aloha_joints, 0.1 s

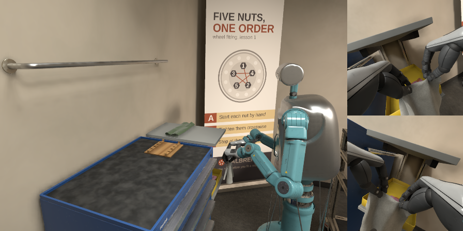R joints 3 3 -36 128 -12 -64 39, 422 6 803, 22 42 -88, 97 1 25, 0, tips 15 44 123, 21 54 126, 4 53 125. L joints 7 27 -35 135 -2 -62 55, 421 77 803, 23 -42 -88, -97 -1 -25, 0, tips 16 -41 124, 21 -55 126, 4 -54 126. Torso joints 235. Base. Camera 181 1424 1439, 40 -88 -24, -91 -42 -1
[0.117, 0.468, -0.605, 2.354, -0.034, -1.080, 0.956, 0.00, 0.016, -0.041, 0.124, 0.021, -0.055, 0.126, 0.004, -0.054, 0.126, 0.050, 0.047, -0.626, 2.227, -0.215, -1.112, 0.685, 0.00, 0.015, 0.044, 0.123, 0.021, 0.054, 0.126, 0.004, 0.053, 0.125, 0.235, 0.000, 0.000, 0.000]

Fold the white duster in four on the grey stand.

[0.132, 0.462, -0.604, 2.326, -0.044, -1.046, 0.952, 0.00, 0.016, -0.052, 0.121, 0.021, -0.046, 0.123, 0.004, -0.048, 0.124, 0.090, 0.086, -0.642, 2.206, -0.214, -1.086, 0.733, 0.00, 0.016, 0.053, 0.120, 0.021, 0.046, 0.122, 0.005, 0.051, 0.123, 0.234, 0.000, 0.000, 0.000]
